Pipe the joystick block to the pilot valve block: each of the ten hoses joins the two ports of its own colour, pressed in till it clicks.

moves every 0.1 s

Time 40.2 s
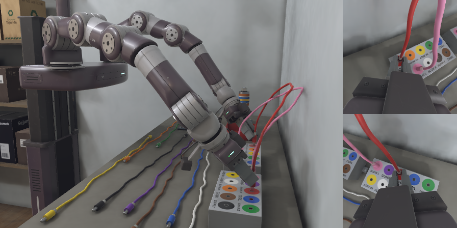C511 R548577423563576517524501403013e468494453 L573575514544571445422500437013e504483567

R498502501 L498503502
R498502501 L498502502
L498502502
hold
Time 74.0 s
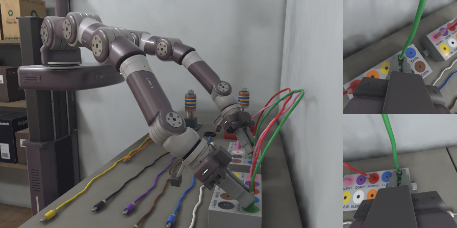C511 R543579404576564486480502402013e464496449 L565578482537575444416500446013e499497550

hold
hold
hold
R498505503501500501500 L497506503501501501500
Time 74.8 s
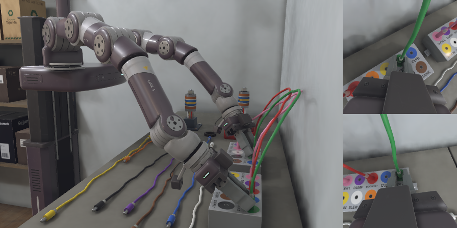C511 R544580404576564487481502402019e464495449 L565579482536575444416500446019e499495550

R498495502 L497495503
R501490502 L500491500
R504485501 L502486497
R505484501 L502484496
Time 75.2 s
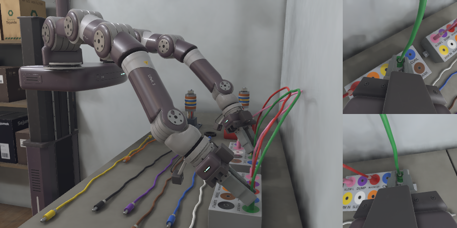C511 R544576404576564486480502402019e464492449 L566576481536575444416500446019e499494549

R504487501 L502486497
R502491501 L500491499
hold
R499498502
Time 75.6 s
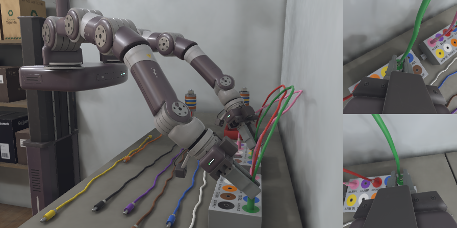C511 R546573403575564487481502402019e465490449 L566573480536575444416500446019e499492549

hold
R498499502500501499481 L499499503500500500481
R498499502
R499499502500500500500
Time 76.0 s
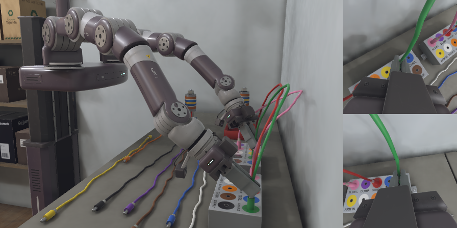C511 R546573403576564486480503402008e465490449 L567573480536575445416500446008e499492549

hold
hold
hold
hold
R498502503500500501500 L497502502
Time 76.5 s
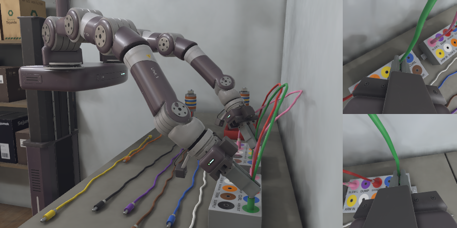C511 R546573403576564486480503402008e465490449 L567573480536575444416500446008e499492549

R498505503500500502500 L497506502501500501500
R498508504 L496509503502500502500
R497511504501500503500 L496512503502500502500
R497513504 L496514503502500502500
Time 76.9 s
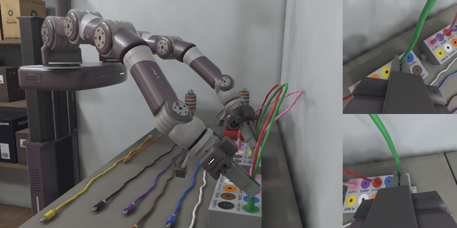C511 R546573403575565486480502402008e465491450 L567573480536575445416500446008e499495549

R497515504 L496515504
R495515505 L495516505
L494516506
R497515504 L496516503
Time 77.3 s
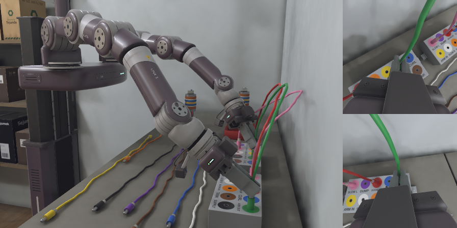C511 R546573403576564486480502402008e465492450 L566573480537575445416501445008e499495549

R499515504 L497516502
hold
R497515504 L496516503
hold
